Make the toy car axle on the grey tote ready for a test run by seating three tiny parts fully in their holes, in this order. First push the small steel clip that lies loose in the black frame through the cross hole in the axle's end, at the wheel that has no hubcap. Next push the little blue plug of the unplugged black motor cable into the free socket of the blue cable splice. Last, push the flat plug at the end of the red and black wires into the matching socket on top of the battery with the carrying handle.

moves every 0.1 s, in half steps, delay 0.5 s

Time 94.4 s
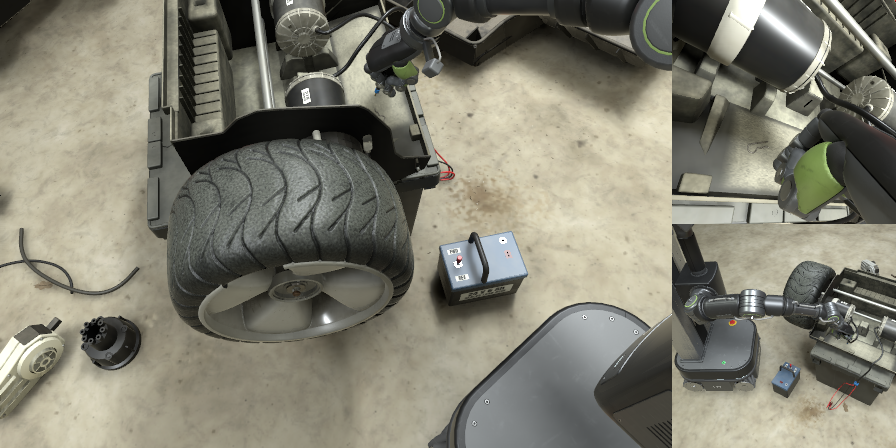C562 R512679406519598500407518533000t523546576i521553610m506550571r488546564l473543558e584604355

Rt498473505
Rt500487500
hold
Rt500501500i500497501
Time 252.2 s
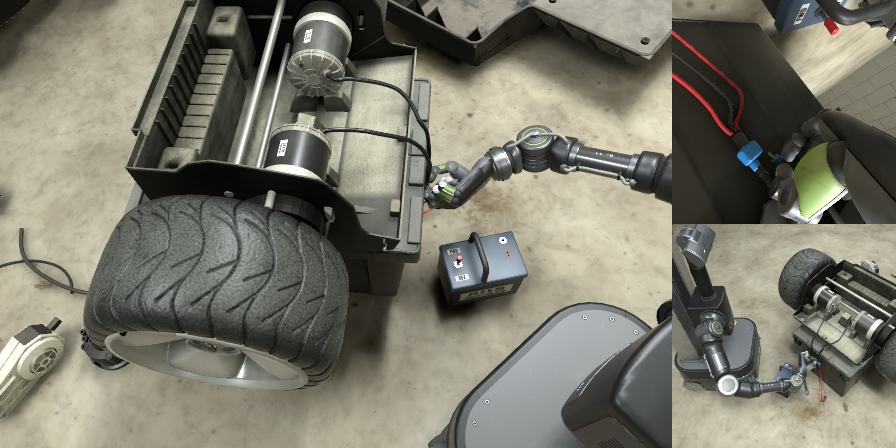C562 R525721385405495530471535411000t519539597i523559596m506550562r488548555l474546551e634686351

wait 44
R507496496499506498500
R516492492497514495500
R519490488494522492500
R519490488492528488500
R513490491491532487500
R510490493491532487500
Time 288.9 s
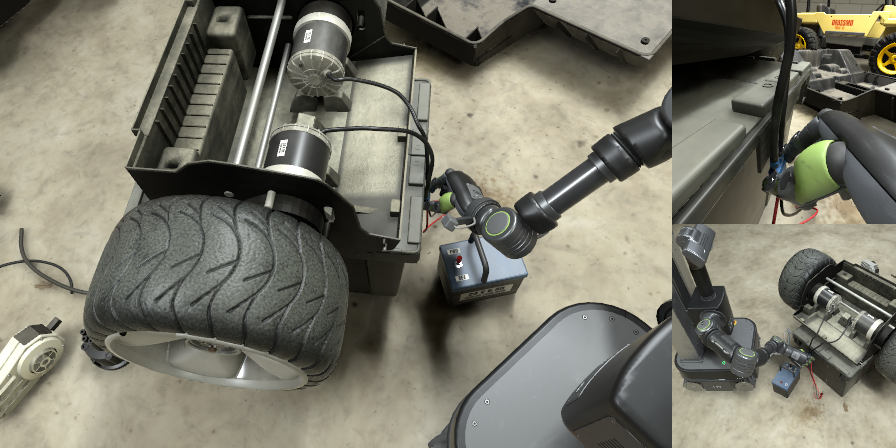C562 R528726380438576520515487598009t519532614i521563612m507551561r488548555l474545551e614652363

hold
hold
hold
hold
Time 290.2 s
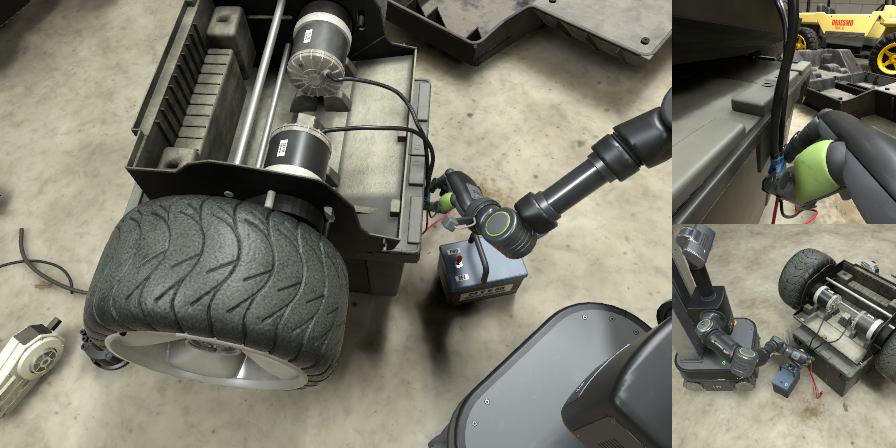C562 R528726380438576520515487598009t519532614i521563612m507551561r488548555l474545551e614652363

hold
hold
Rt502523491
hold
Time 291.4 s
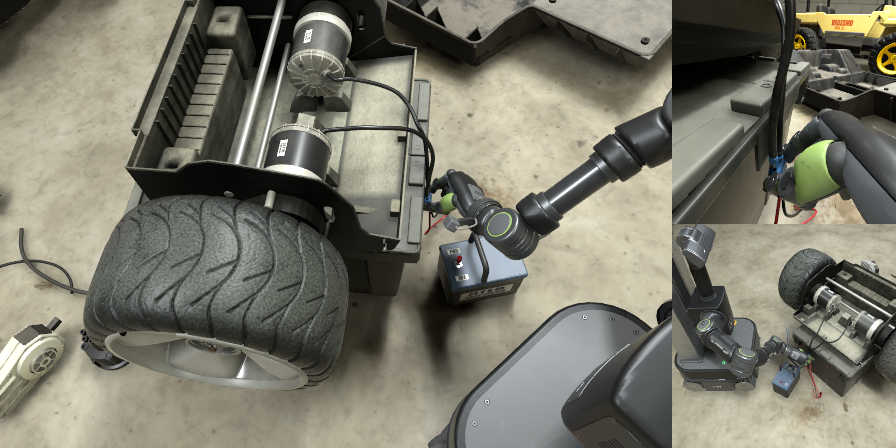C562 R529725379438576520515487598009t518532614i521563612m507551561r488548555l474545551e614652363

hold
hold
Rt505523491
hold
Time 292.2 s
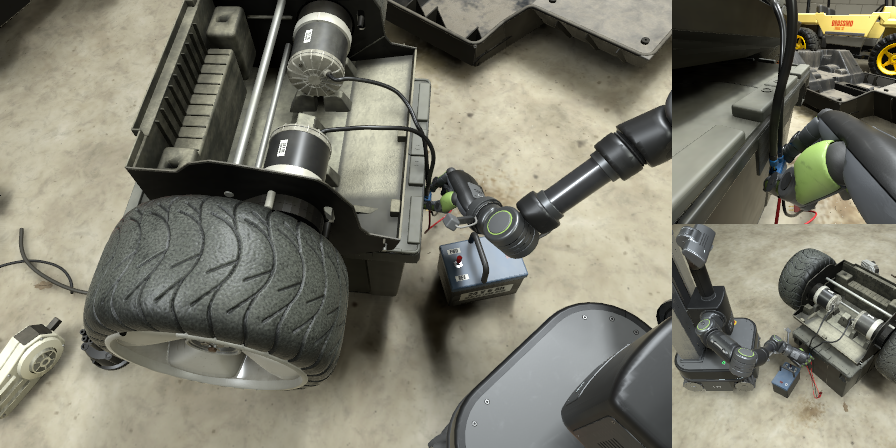C562 R528724379438576520515487598009t517532614i521563612m507551561r488548555l474545551e615651363

hold
hold
R499498498
R499496498
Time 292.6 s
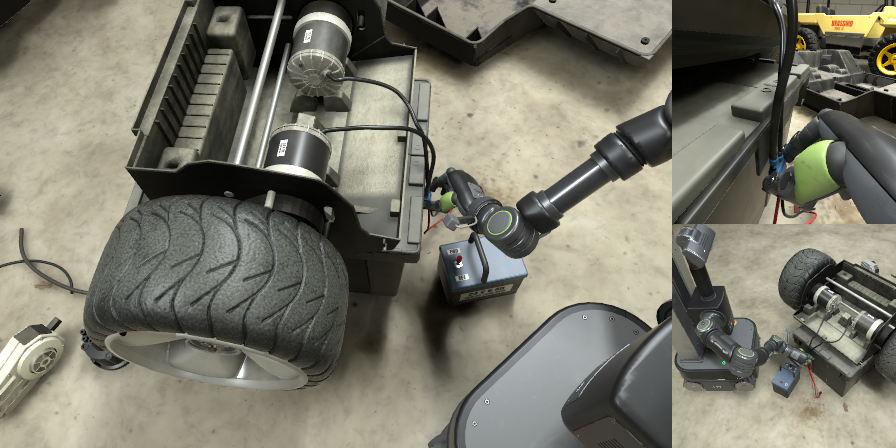C562 R528725379438576520515487598009t519532614i521563612m507551561r488548555l474545551e615651363

R499494498
hold
R500496500
hold
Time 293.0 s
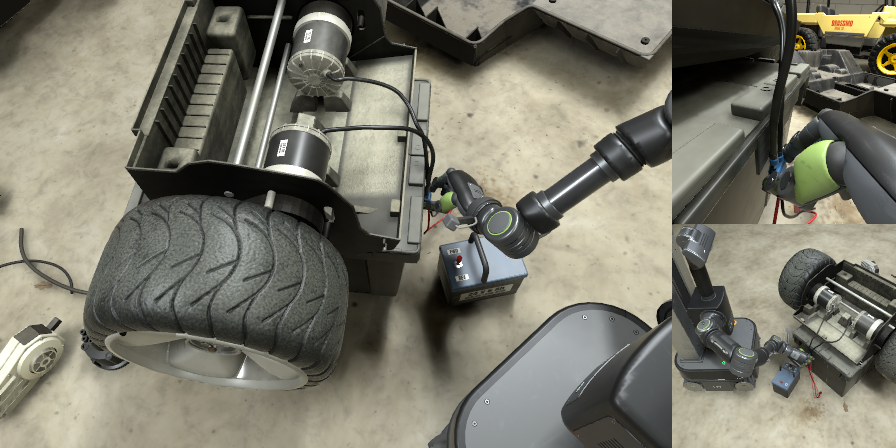C562 R528725379438576520515487598009t519532614i521563612m507551561r488548555l474545551e615651363

hold
hold
R498498501
R499498503
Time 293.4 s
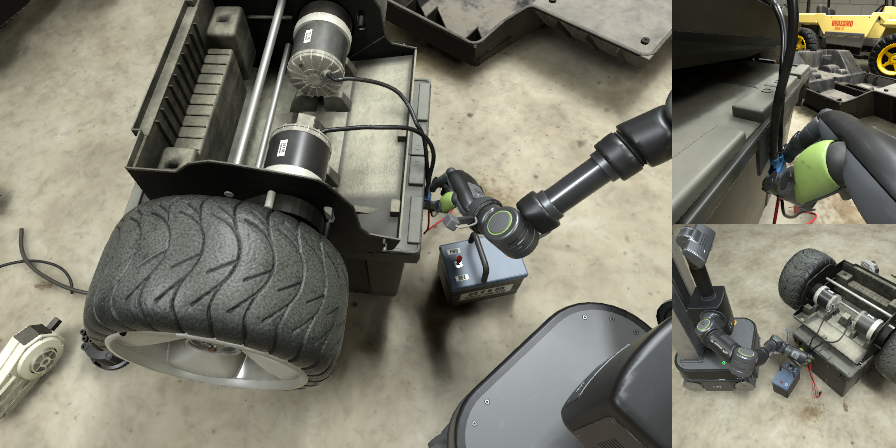C562 R528724379438576520515487598009t519532614i521563612m507551561r488548555l474545551e615651363

hold
hold
hold
R500498500
R501498502
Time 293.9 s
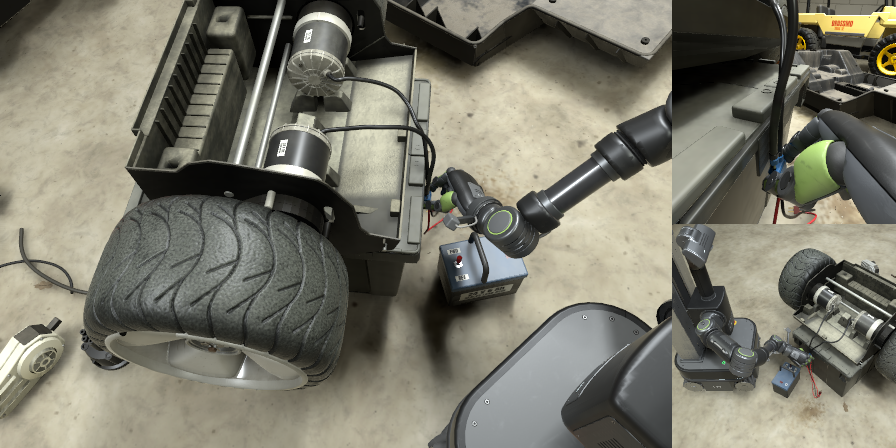C562 R528724379438576520515487598009t519532614i521563612m507551561r488548555l474545551e615651363

R500498504
R500498504
hold
hold
hold
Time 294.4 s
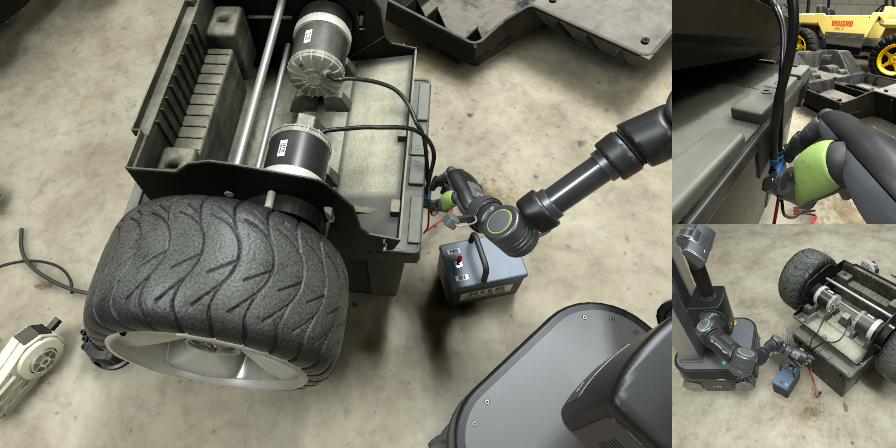C562 R528724380438576520515487598009t519532614i521563612m507551561r488548555l474545551e615651363

R500504500
R500506500
hold
hold
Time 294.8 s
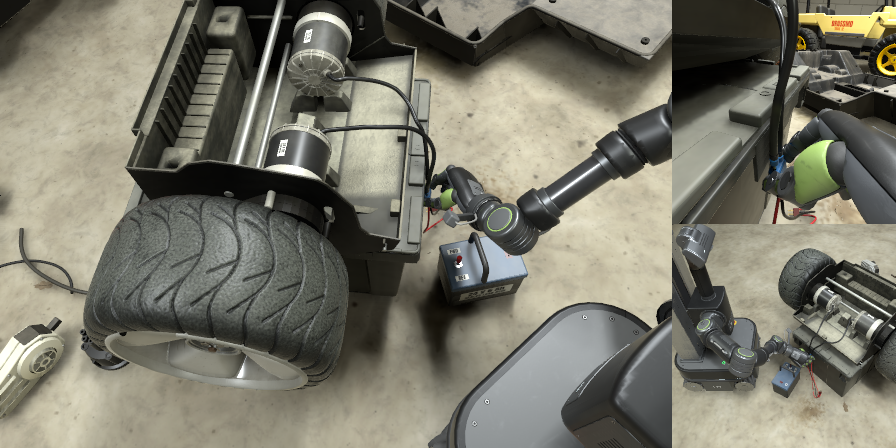C562 R528724380438576520515487598009t519532614i521563612m507551561r488548555l474545551e615651363

R500498500
R501496502
hold
hold
hold
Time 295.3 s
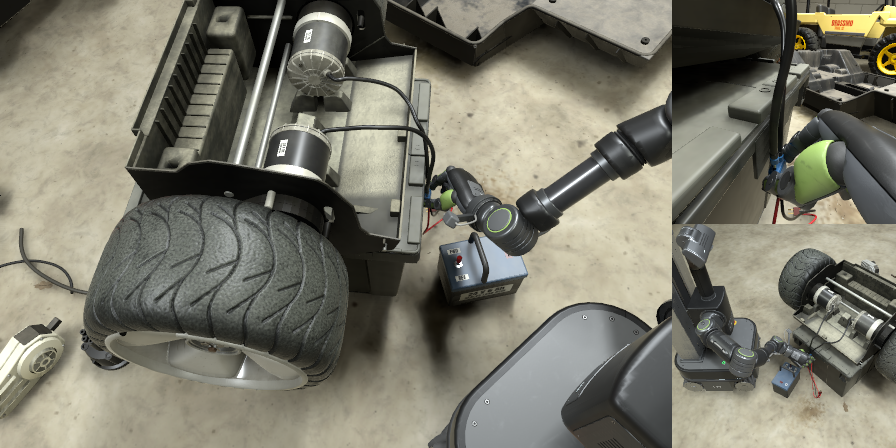C562 R529725381438576520515487598009t519532614i521563612m507551561r488548555l474545551e615651363

hold
hold
R500496500
hold
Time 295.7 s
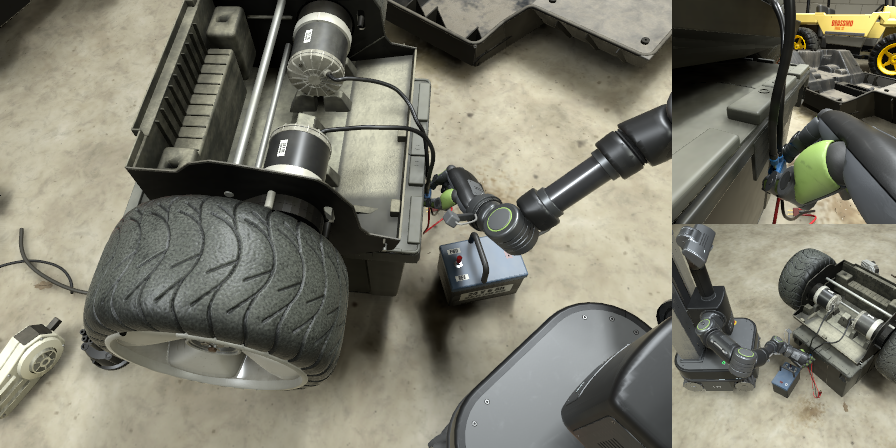C562 R529724381438576520515487598009t519532614i521563612m507551561r488548555l474545551e615651363

hold
R499498498
hold
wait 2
R500502500
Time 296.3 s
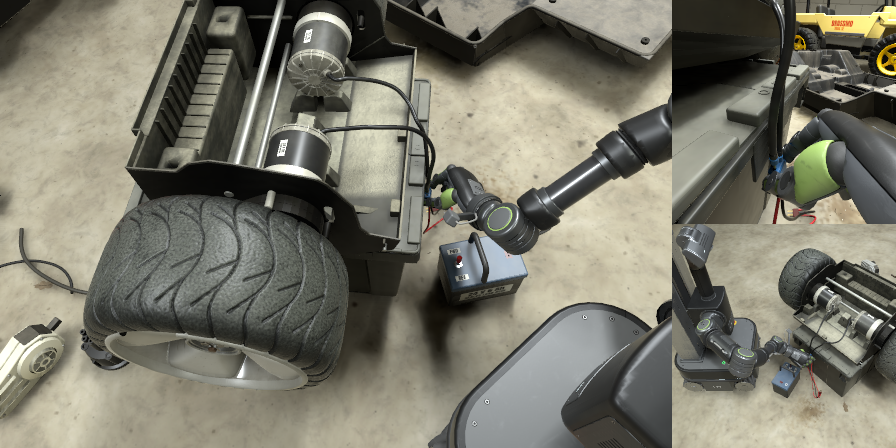C562 R529724381438576520515487598009t519532614i521563612m507551561r488548555l474545551e615651363

R500506500t502524490i500486496
R500510500
R500510500
R501506502
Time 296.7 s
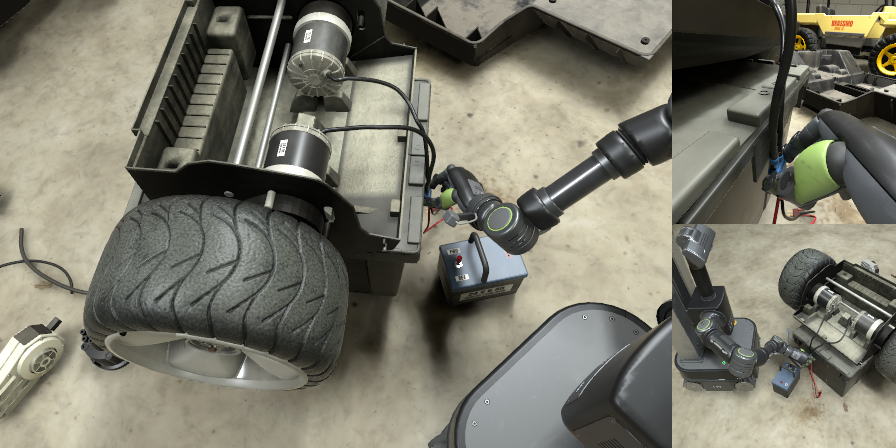C562 R529724381438576520515487598009t519532614i521563612m507551561r488548555l474545551e615651363

R502500504
hold
hold
hold
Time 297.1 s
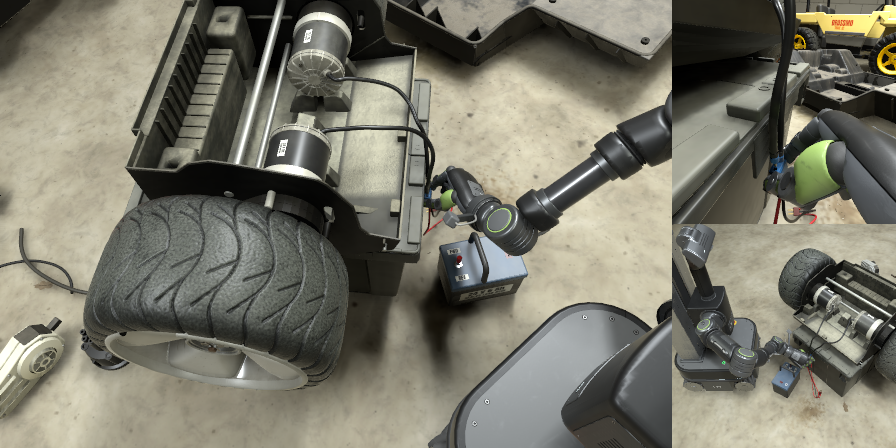C562 R529726381438576520515487598008t518533614i519564612m507551561r488548555l474545551e614652363

hold
R498496501
R496492502
hold
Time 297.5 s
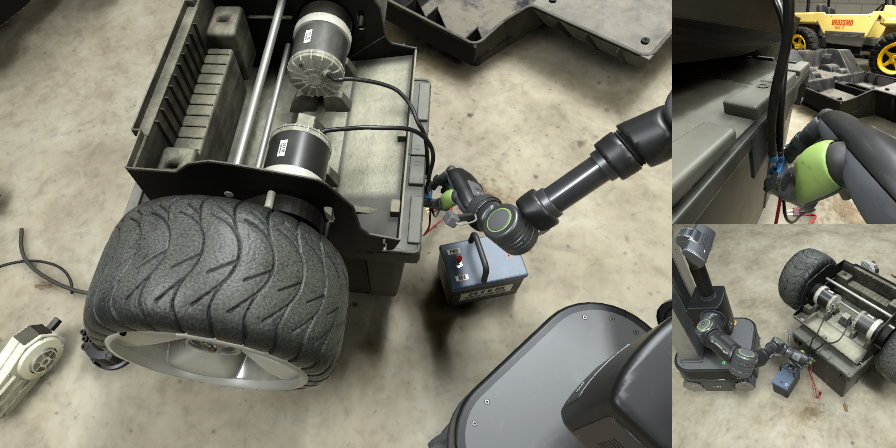C562 R529726381438576520515487598008t517533613i519564612m507551561r488548555l474545551e615652363

hold
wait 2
R501496497
R500494496
hold
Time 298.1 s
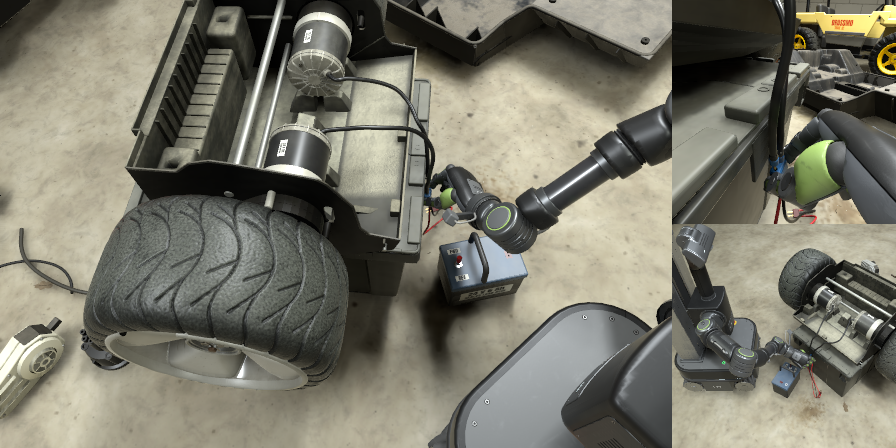C562 R528725382438576520515487598008t517533613i519564612m507551561r488548555l474545551e615651363

hold
hold
hold
hold
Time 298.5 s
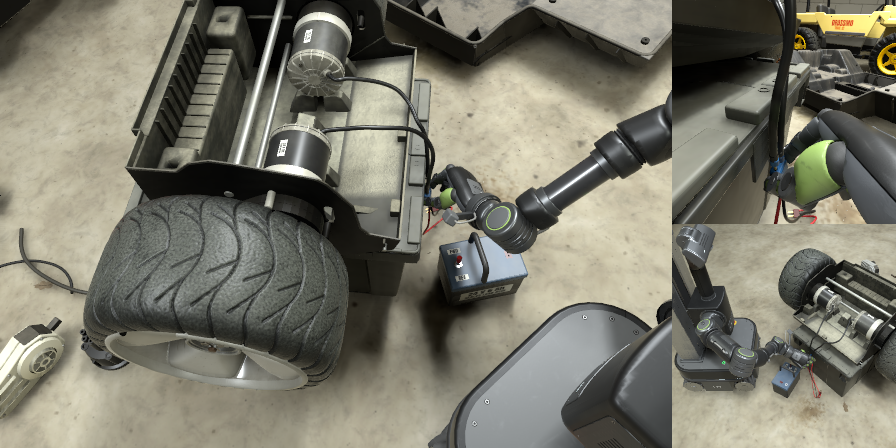C562 R529725381438576520515487598008t517533613i519564612m507551561r488548555l474545551e615651363

R500496500
hold
R500496500
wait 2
R501496497
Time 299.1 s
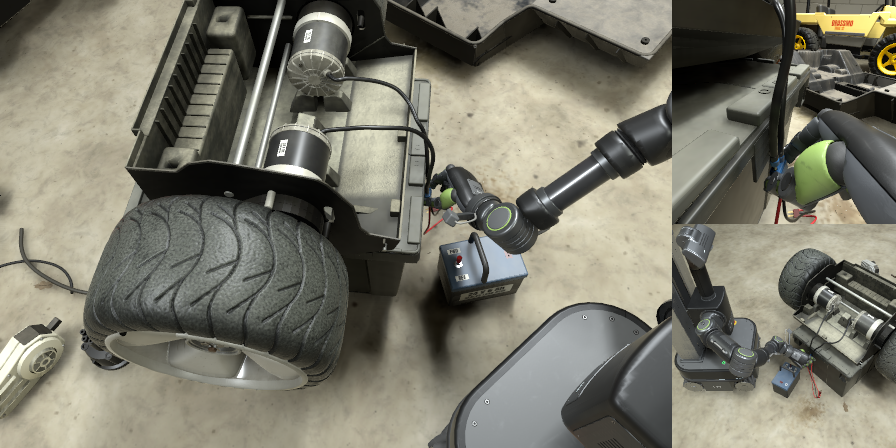C562 R528724381438576520515487598008t517533613i519564612m507551561r488548555l474545551e615651363

R501494497
R499494498
R500496500
R500496500
hold
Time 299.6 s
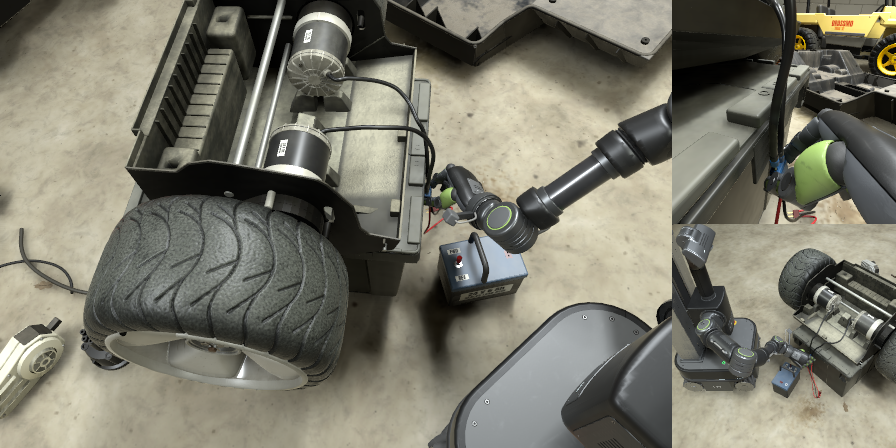C562 R528724381438576520515487598008t517533613i519564612m507551561r488548555l474545551e615651363

R499498498
hold
hold
hold
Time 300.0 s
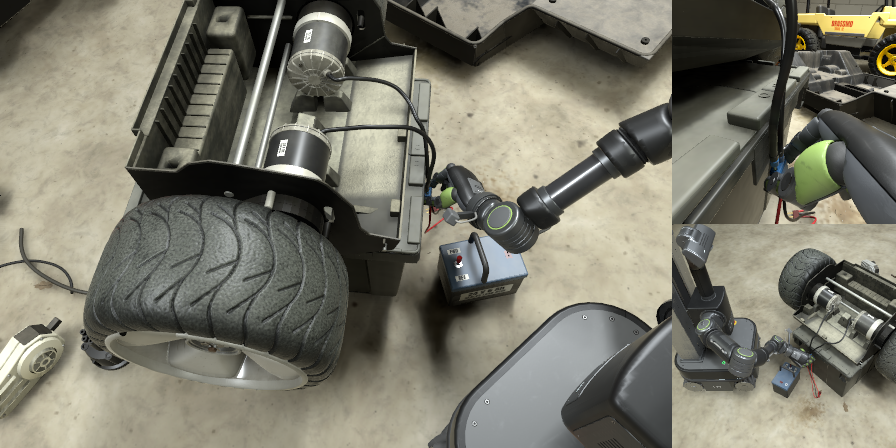C562 R529723381438576520515487598008t517533613i519564612m507551561r488548555l474545551e616650363

hold
R498500496
hold
R496500497
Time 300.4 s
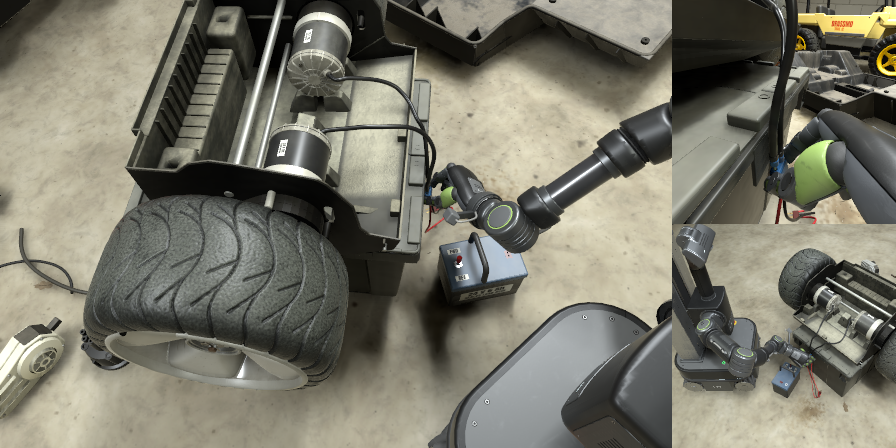C562 R529723381438576520515487598008t517533613i519564612m507551561r488548555l474545551e615650363

R496500497
hold
hold
R499498498
hold
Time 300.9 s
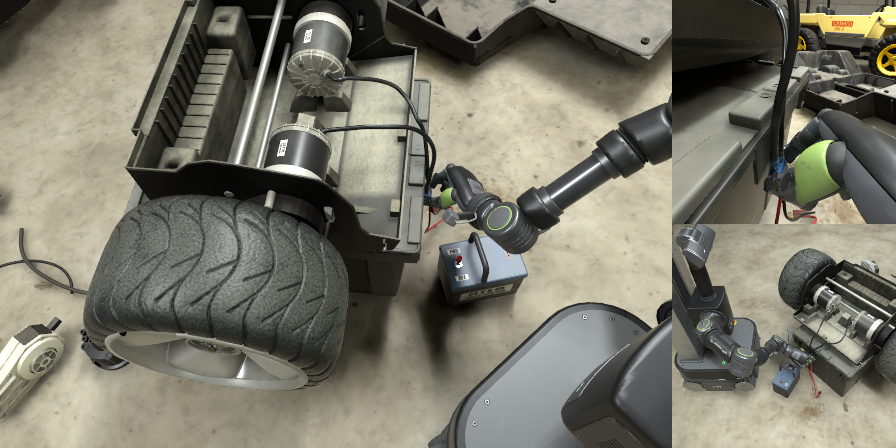C562 R528723381438576520515487598008t517533613i519564612m507551561r488548555l474545551e615651363

hold
hold
R500502500
R500506500
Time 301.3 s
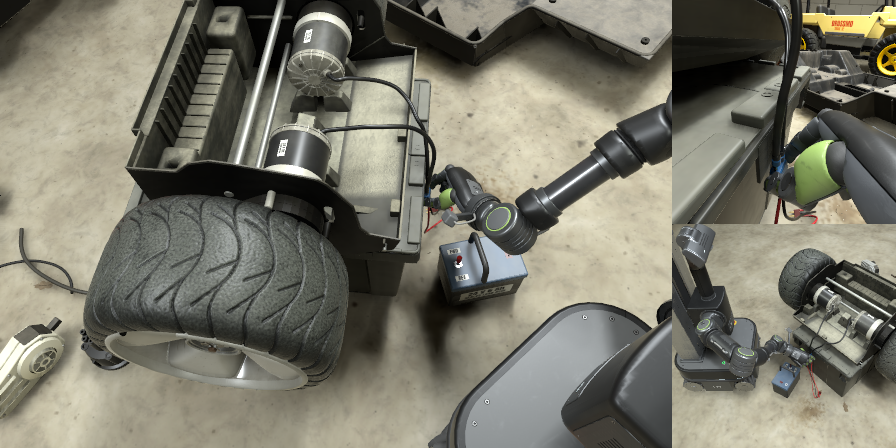C562 R528724381438576520515487598008t517533613i519564612m507551561r488548555l474545551e615651363

R501504502
R500500504t502523491i502485496
hold
hold
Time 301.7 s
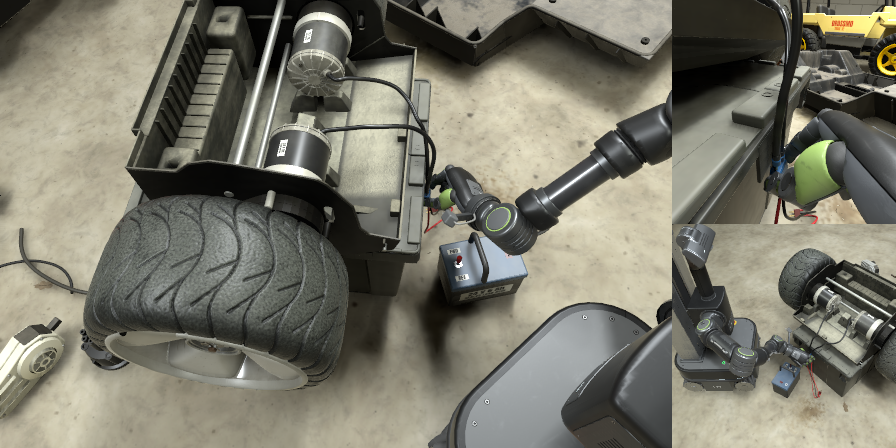C562 R528723380438576520515487598008t517533613i519564612m507551561r488548555l474545551e614651363

hold
hold
hold
R500502500
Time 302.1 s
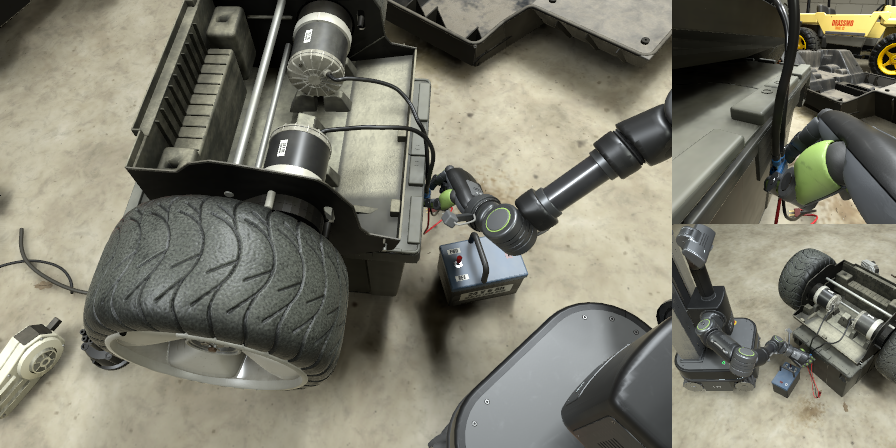C562 R528724381438576519515487598008t516533613i519564612m507551561r488548555l474545551e614651363

R500504500
R502504499
R504500498
Rt505523491
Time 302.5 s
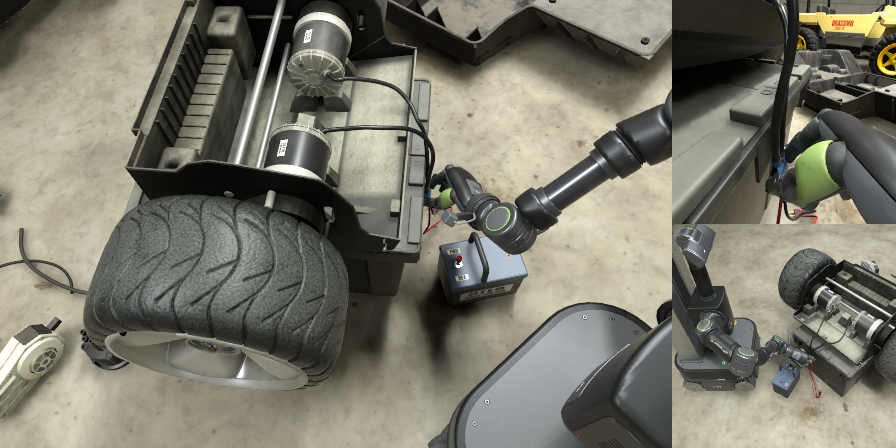C562 R528724381438576520515487598008t515533613i519564612m507551561r488548555l474545551e614651363

hold
hold
hold
hold
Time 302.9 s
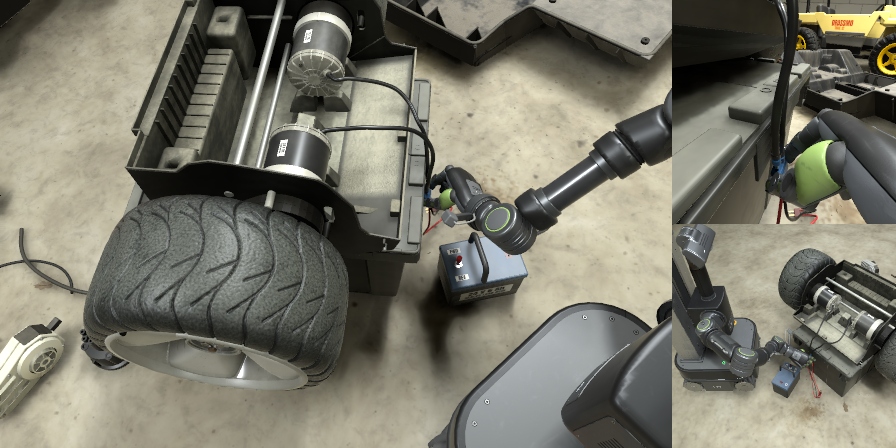C562 R528725381438576520515487598008t515533613i519564612m507551561r488548555l474545551e614651363

R500494500
R498492501
hold
hold
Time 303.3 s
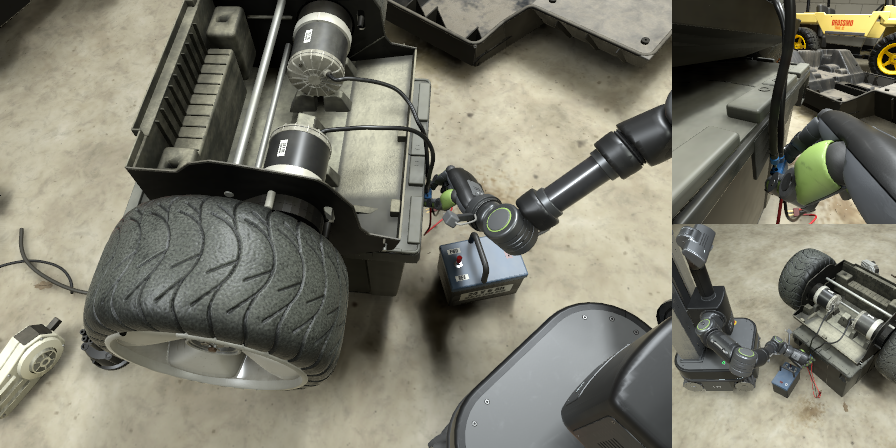C562 R529725381438576520515487598008t516533613i519564612m507551561r488548555l474545551e615651363

hold
R500498500
R501498502
hold
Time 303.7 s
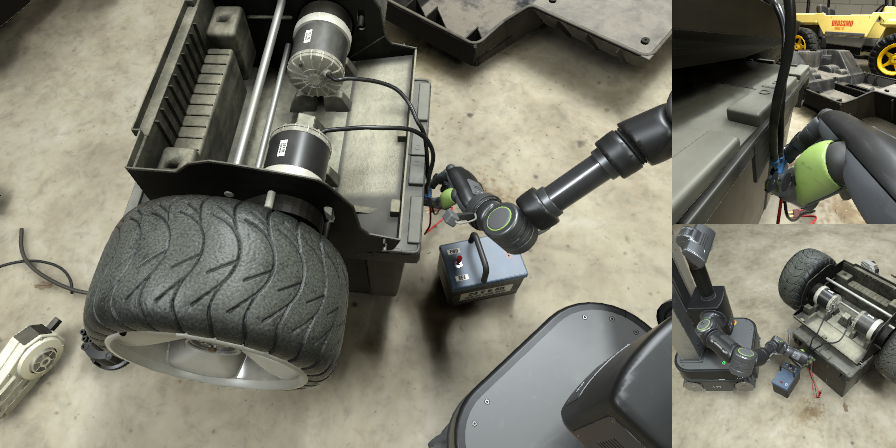C562 R528724381438576520515487598008t516533613i519564612m507551561r488548555l474545551e615651363

hold
hold
R499498503
R497498504
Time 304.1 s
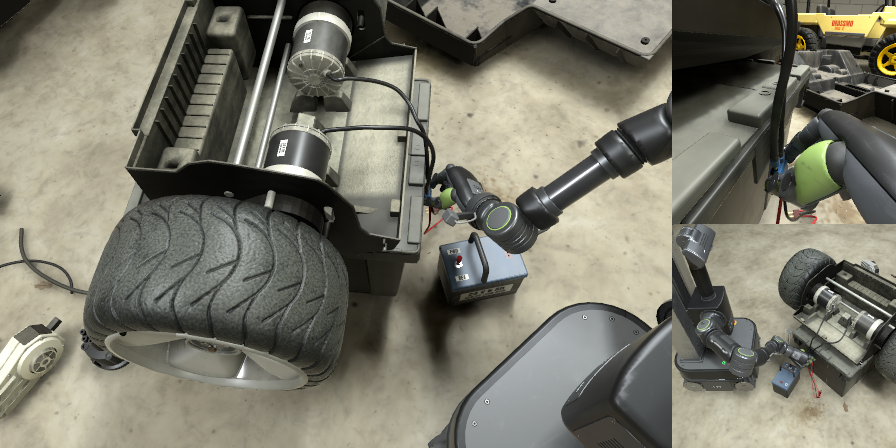C562 R528724381438576520515487598008t516533613i519564612m507551561r488548555l474545551e615651363

hold
hold
hold
R500500500
R499500503
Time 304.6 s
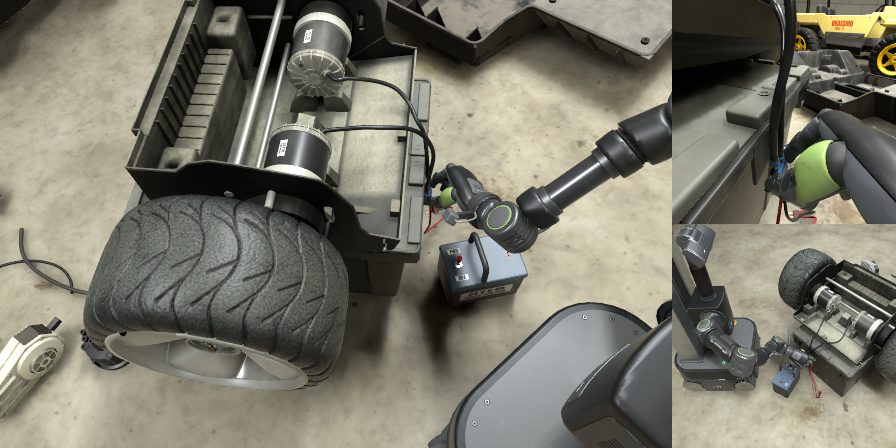C562 R528724382438576520515487598008t516533613i519564612m507551561r488548555l474545551e615651363

hold
hold
hold
hold
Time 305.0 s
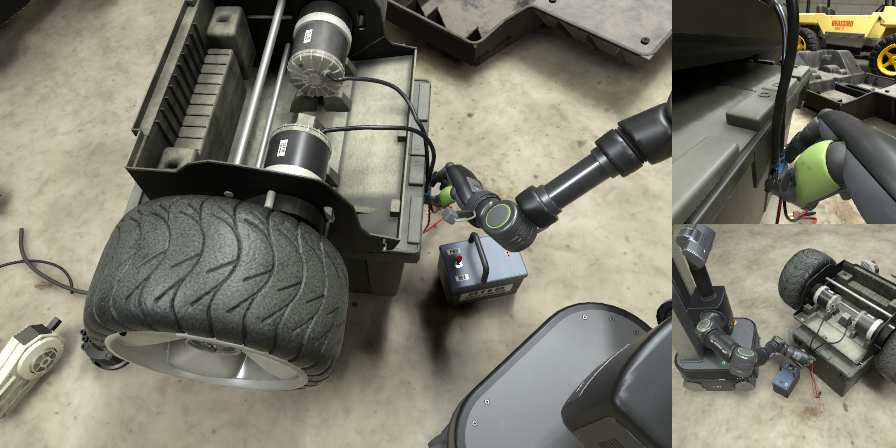C562 R528724382438576520515487598008t516533613i519564612m507551561r488548555l474545551e615651363

hold
R502496499
hold
R500496500
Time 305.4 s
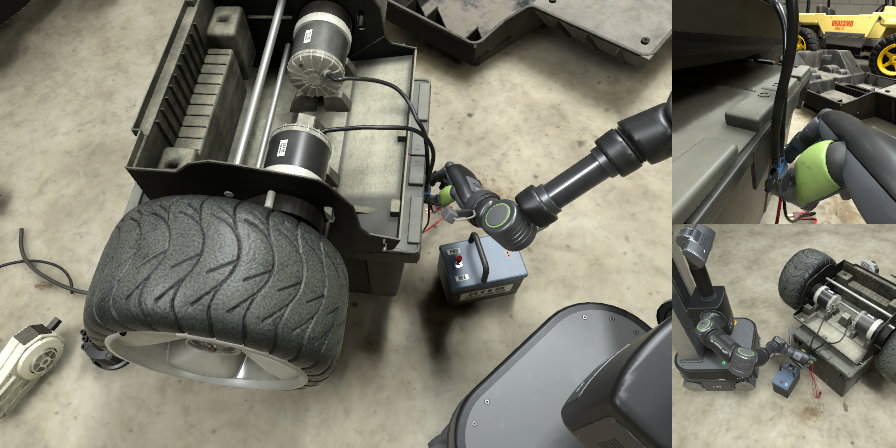C562 R528724383438576520515487598008t516533613i519564612m507551561r488548555l474545551e615651363

Rt505524490i502486496
hold
hold
hold
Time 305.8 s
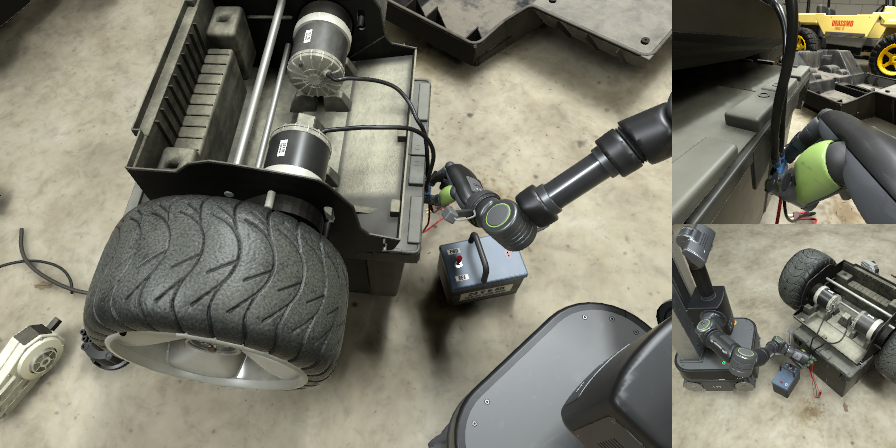C562 R528724382438576520515487598008t516533613i519564612m507551561r488548555l474545551e615651363

hold
R499496498
R497496499
hold
